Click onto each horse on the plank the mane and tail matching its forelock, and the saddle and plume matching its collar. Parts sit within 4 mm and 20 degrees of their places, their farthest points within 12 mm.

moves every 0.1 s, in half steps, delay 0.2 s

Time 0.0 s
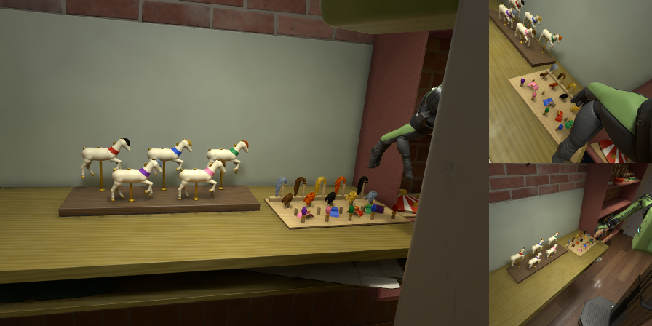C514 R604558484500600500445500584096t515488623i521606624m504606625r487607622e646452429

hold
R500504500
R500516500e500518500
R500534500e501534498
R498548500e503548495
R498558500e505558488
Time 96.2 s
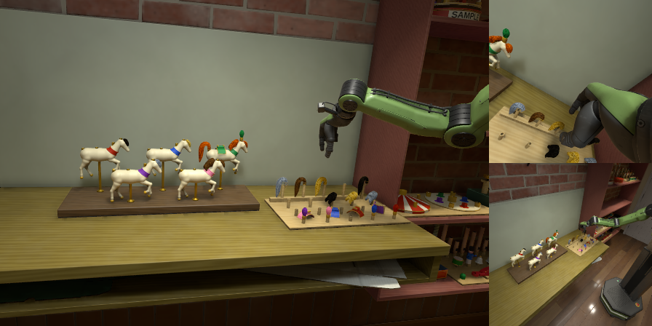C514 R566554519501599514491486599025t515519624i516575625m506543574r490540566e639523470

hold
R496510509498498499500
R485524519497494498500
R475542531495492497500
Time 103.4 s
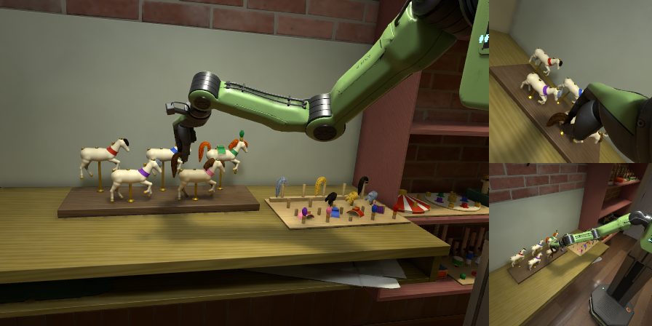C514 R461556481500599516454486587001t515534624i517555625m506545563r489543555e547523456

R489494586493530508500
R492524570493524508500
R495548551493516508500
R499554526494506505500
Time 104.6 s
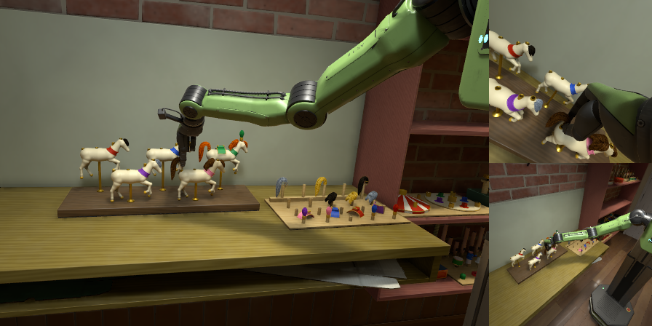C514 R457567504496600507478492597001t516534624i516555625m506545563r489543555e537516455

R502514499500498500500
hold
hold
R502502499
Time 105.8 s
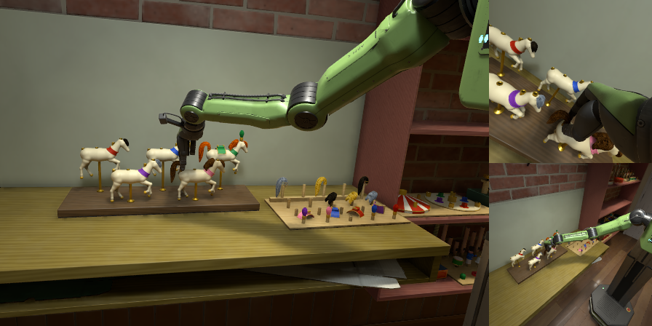C514 R457569504496600507476492597004t517533624i516558626m506545563r489543555e537517454

Rt499499500i499504500m500500502r500499503
Ri499503500m500499507r501498506
Rt499500501m500500506r501497507
R497494500m500500503r501498506
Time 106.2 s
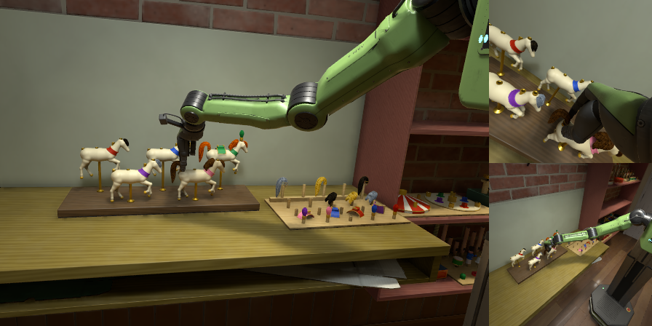C514 R457570504496600507476492597009t516530624i516562626m506545564r489542557e537517454

R493474498m500498504r500500505
R489456496m500499504
R492464496m500500505
Rm500500502
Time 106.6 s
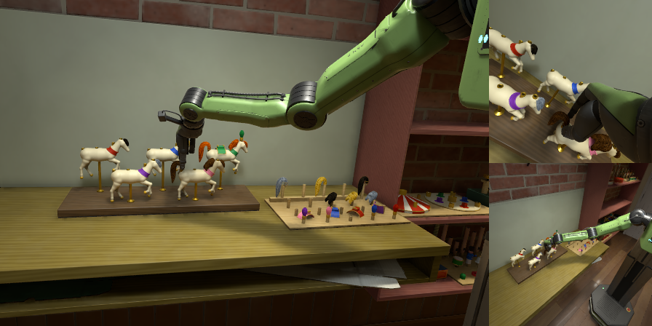C514 R457568503496600507476492597009t516530625i515564626m506544569r490540564e537516455

R499500498500500500500m500501502
R500500500
Rt500497500i500503500
Rt500495500i500505500
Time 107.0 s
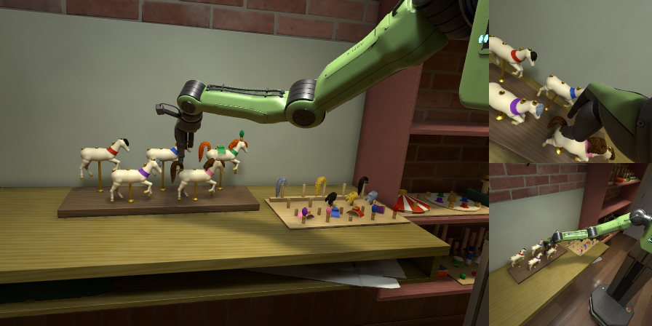C514 R456563503496600508476492597009t516530625i515564626m507543574r490541566e536515455

hold
hold
hold
Rt500499500
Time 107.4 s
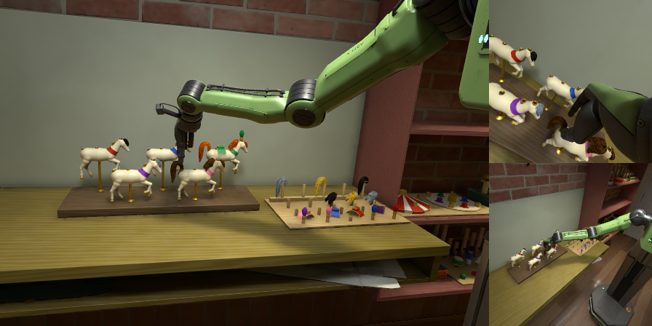C514 R456563503496600508476492597016t516525625i515569626m506544574r490541566e536515455

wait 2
R499500498
R491502502498500501500
R482504503497498502500
R478506504495498504500
R478508501495498504500
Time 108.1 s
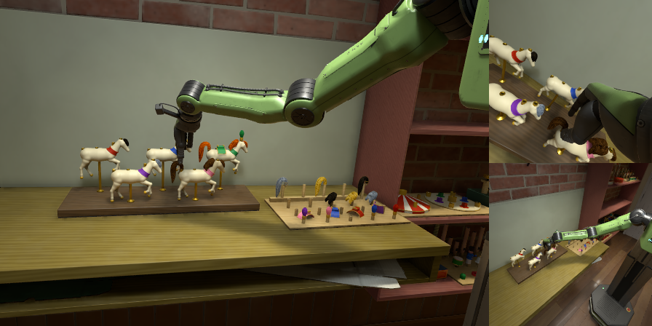C514 R455564503495600507476492597017t515524625i515569626m506544574r490541566e535515455

R487516500497496502500
R495524496
R499526496498498501500
R501522494498500501500
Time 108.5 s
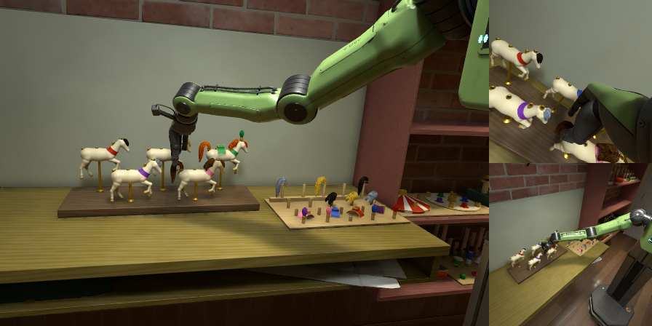C514 R451566503494600504474495597017t515524625i515569626m506544574r490541566e531513453

R502512493
R501504492
R501500492
R503500490
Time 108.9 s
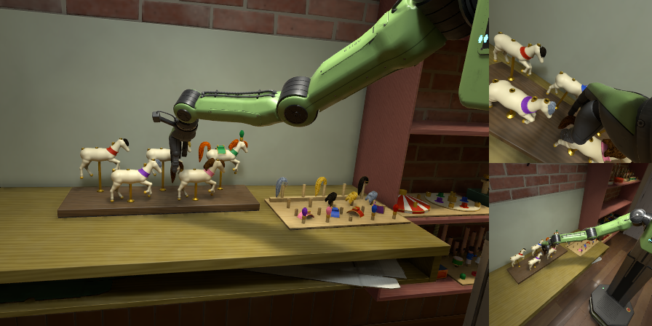C514 R451570502493600503474496596017t515524625i515569626m506544574r490541566e531514451

R503500490
R501500492
hold
R500498497
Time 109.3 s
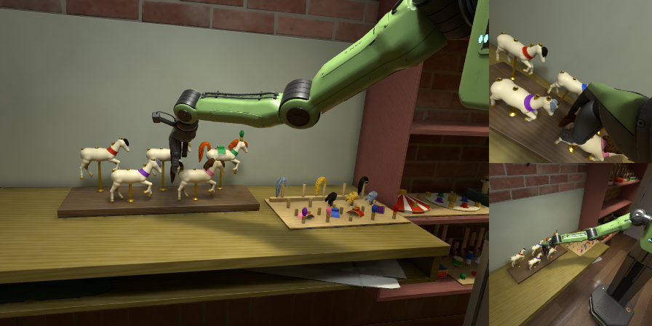C514 R451570500493600503474495596017t515524625i515569626m506544574r490541566e532515451

R500486503
R500476507502502499500
R504472509503502498500
R512474509505502496500
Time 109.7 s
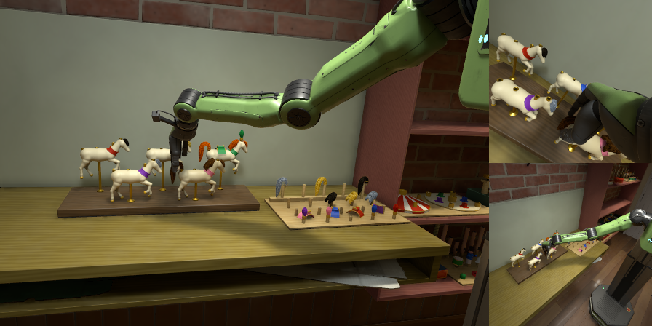C514 R451569500493600503474495596017t515524625i515569626m506544574r490541566e533515452

R518480507505504496500
R518488507503504498500
R512496503503502498500
R507498502
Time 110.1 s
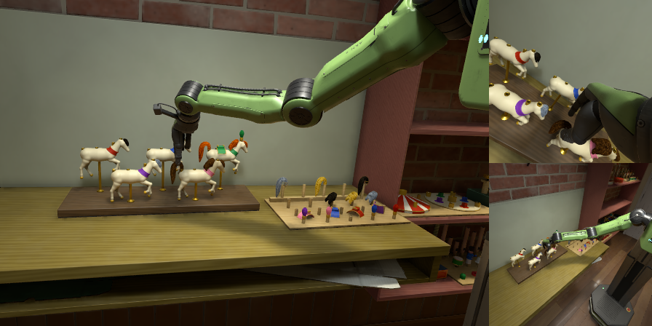C514 R454564502495600506476493597017t515524625i515569626m506544574r490541566e534515454

R504498502
R503498500
hold
hold
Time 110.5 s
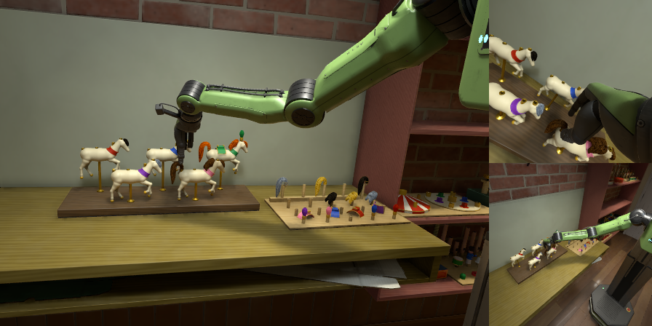C514 R455563503496600507477492597017t515524625i515569626m506544574r490541566e535515455

hold
Rt500507500i500494500
hold
Ri500494500
Rt499506500i500493500
Rt499505500i500494500
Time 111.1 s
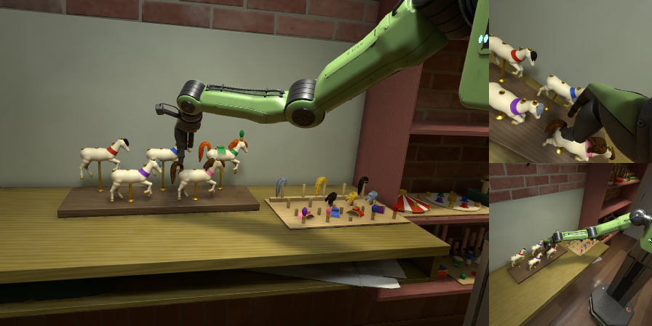C514 R456563503496600507477492597011t516529625i515565626m506544574r490541566e536515455

Rt500505500i501493500
Rt500506500i501493500
Rt500506499i501493499
Rt500506499
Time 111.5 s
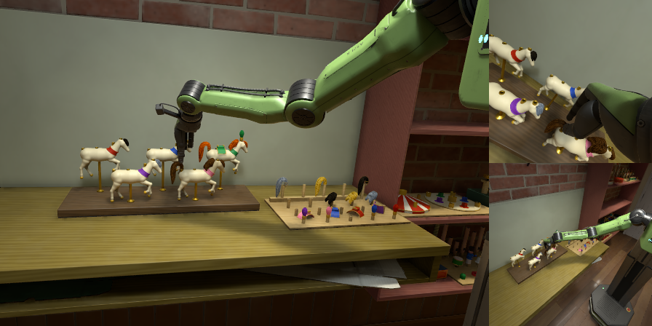C514 R456563503496600507477492597002t515534625i516559626m506544574r490541566e536515455

Ri501495499
R500504500t501508497i502491497m500500498r500500498
R500510500t501504498i501494498m500500497r500500497
R501518502m500500497r500500497
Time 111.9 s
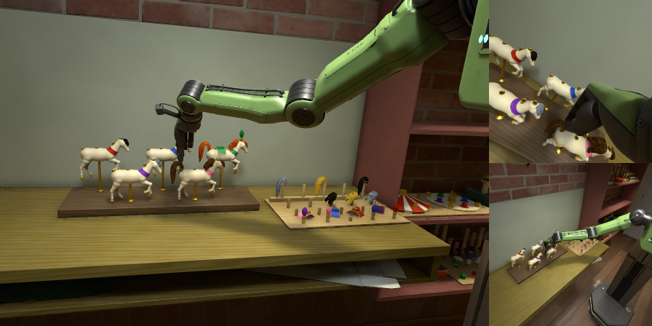C514 R456563503496600507477492597000t515540624i517553626m506544574r490541566e536515455

R504524505498500501500t500504499m500500497r500500497
R506530505t501507498i501493498m500500497
R508538507t501512496i502489496m500500497r500501498
R509542508t501515495i502485494m500500497r500500497
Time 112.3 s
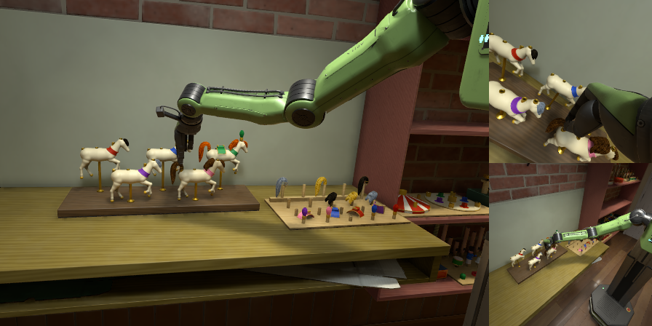C514 R455565503495600507476492597000t515540624i517550625m506544571r490541562e535515454

Rm500500497r500501497
Rm500500497
Rm500500497r500501498
hold
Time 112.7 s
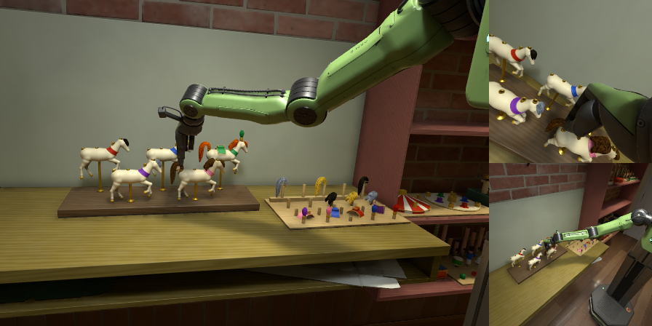C514 R456566503493600507476492597000t515540624i517549625m507544567r490541559e535515454

R505528504m500501498r500501498
R500504497
R499492496501500494500
R499492496m500500499
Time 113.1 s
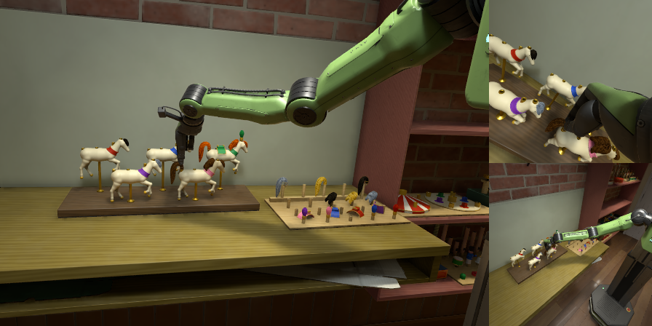C514 R456565503494600507476492597000t514540624i517550625m507544564r490542557e535515454

hold
hold
hold
R498480501502502499500t502511496i502490496m500500501
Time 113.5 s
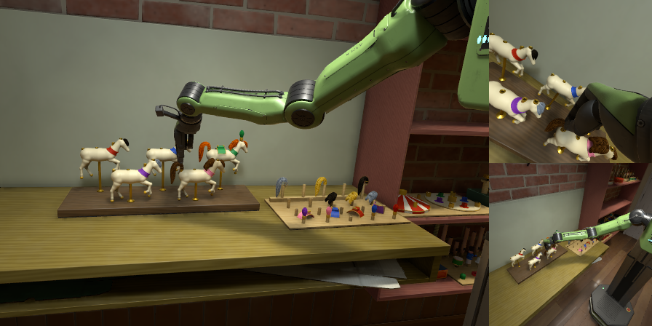C514 R455564503496600507476492597000t514541624i517550625m507545563r490543556e536515455

R501462502502504499500t502497499i500505500m500499505r500499504
R514458495500514500500t501481501i498519502m500499509r500499505
R529472489497524500500t501477501i498522501m500501508r500497507
R535484487496532501500i498521500m500500506r500498507
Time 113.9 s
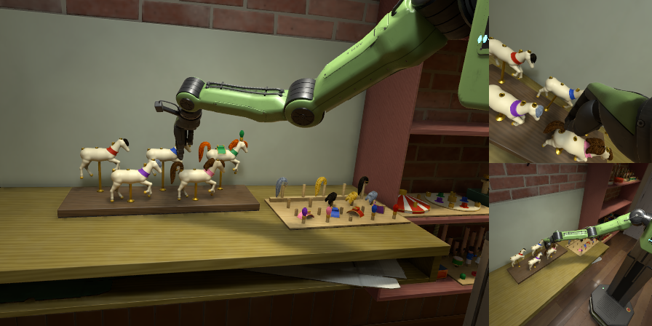C514 R455560503497600508477492597000t515540624i517551625m507545564r490543557e536514455

R536492488496534501500m500499503
R536496488497532500500m500499502
R534496489497530500500
R528496491498526501500
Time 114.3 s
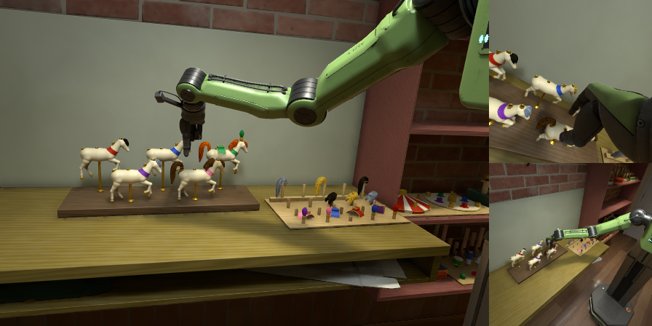C514 R461556501497600507495493600025t515519625i515573626m507544573r490540565e537514456

R520496493500518500500
R510498497
hold
hold
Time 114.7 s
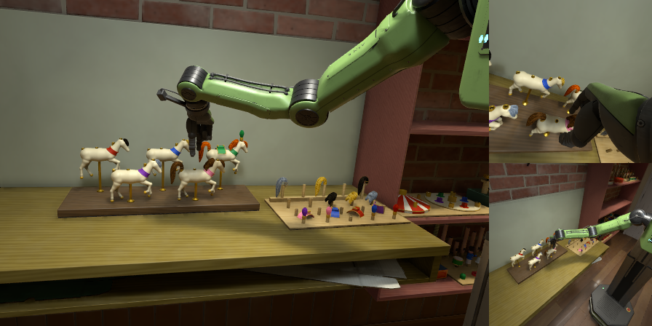C514 R468556498498600506516495599028t515517625i515576626m507544574r490540566e538515457

hold
hold
B494500501
B483500503
B469500506
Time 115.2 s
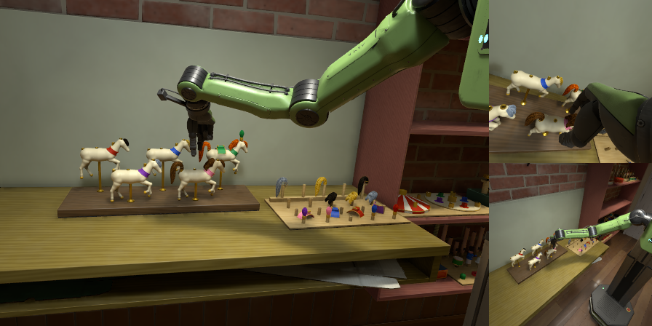C514 R468555498498600506517495598028t515517625i515576626m507544574r490540566e538515457

B458500508
B448500510
R504498499 B441499511
B436499512
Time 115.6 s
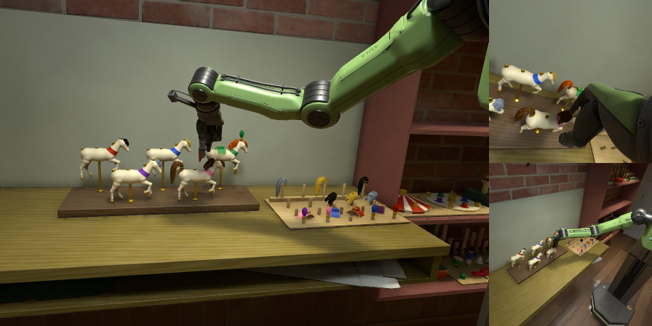C514 R477556499499600506515495599028t515517625i515576626m507544574r490540566e548515458

B434499511
B433499510
B436499511
B441499510
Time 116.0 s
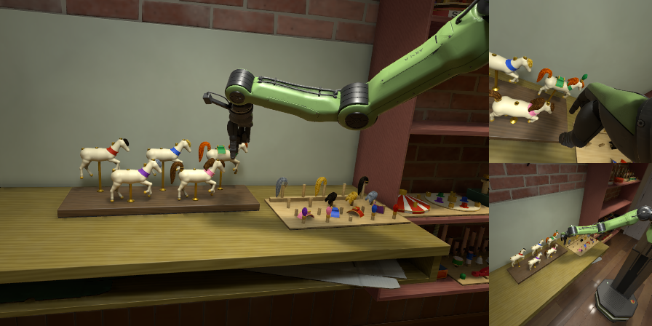C514 R499556499498600506512495599028t515517625i515576626m507544574r490540566e571515461

B449500508
B459500506
B470500505
B482500505
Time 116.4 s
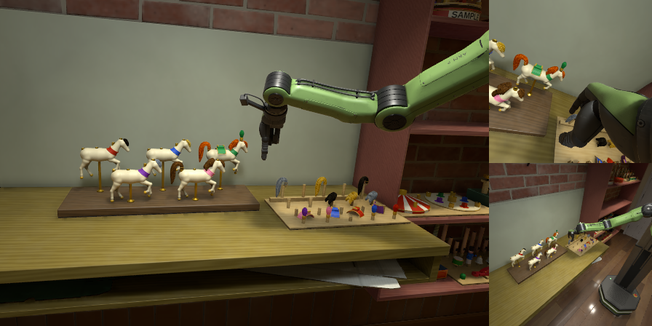C514 R520555501498600506509495599028t515517625i515576626m507544574r490540566e592515465

hold
hold
hold
hold
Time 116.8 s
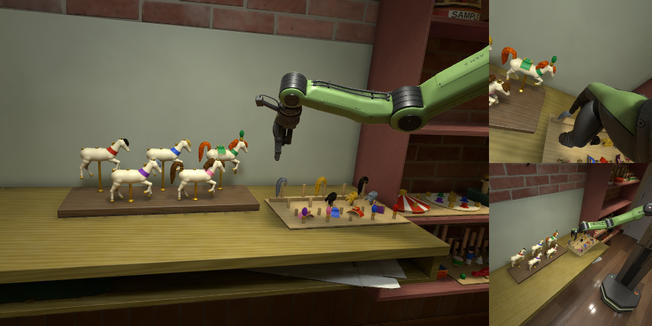C514 R527555502497600506508495600028t515517625i515576626m507544574r490540566e600515466

hold
R511504498497508499500
R514514496497516499500
R520526495496524498500
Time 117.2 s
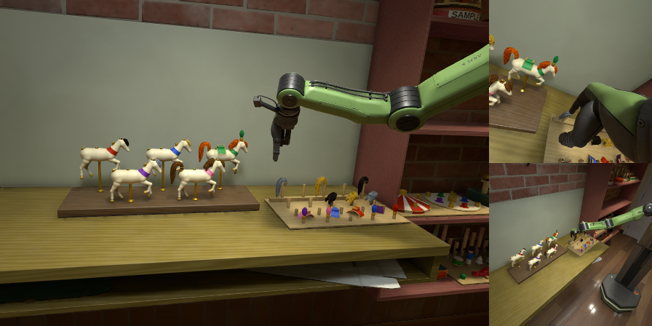C514 R526556501498600506508495600028t515517625i515576626m507544574r490540566e599515466

R529532494495530496500
R533534492495534496500
R534534491498534497500
R534536491498534497500
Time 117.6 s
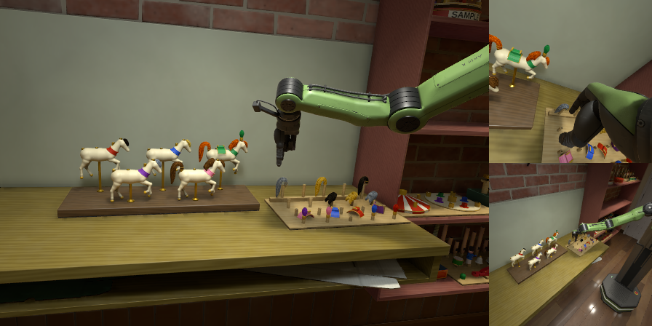C514 R530560501500600503524497597028t515517625i515576626m507544574r490540566e599516465

R534536491500536496500
R535536492500536496500
R537536491502534496500
R539538490504534495500
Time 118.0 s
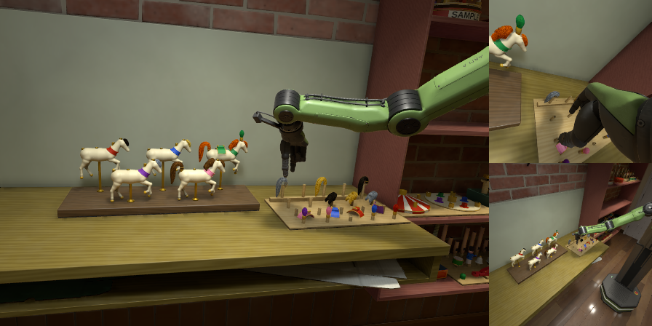C514 R538568499503600501548498588028t515517625i515576626m507544574r490540566e597517462

R539540490507534496500
R539540490507534496500
R536538490507532496500
R527528490508524498500
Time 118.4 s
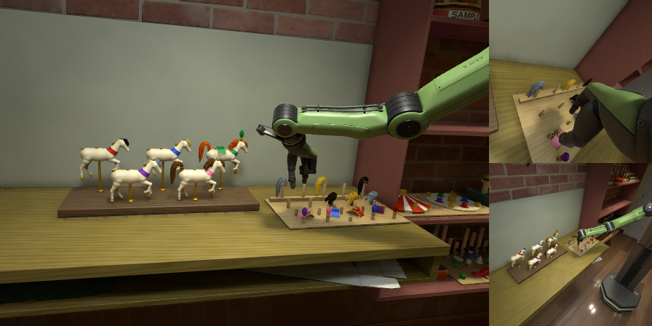C514 R545576497506600503568494573028t515517625i515576626m507544574r490540566e596519459

R517518494506514499500
R511510498502506499500
R506504499
R502502499500502500500
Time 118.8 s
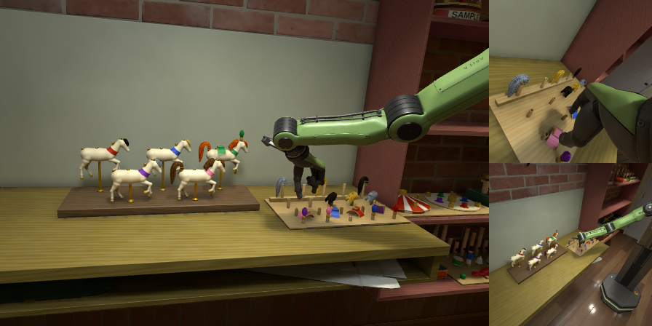C514 R551582495509599506580489560028t515517625i515576626m507544574r490540566e596520456

hold
R502500499
hold
hold
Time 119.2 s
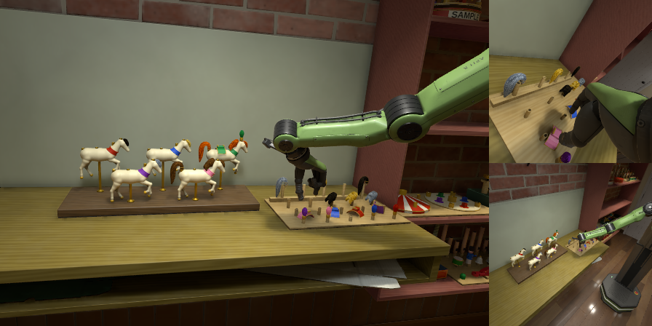C514 R552583495509599506581489558028t515517625i515576626m507544574r490540566e595520456

hold
R501520497499502503500t500507500i500494500
R501540494498502504500
R503550493496502505500t499507500i500494500
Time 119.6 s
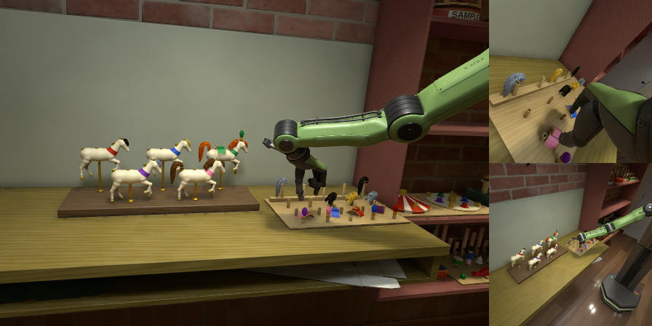C514 R552583495509599506581489558028t515517625i515576626m507544574r490540566e595520456

R502548496496500505500t499506500i500493500
R502540499499500506500t500505500i500494500
R502524499499500506500t500506500i500493500
R500510500t500506500i500493500
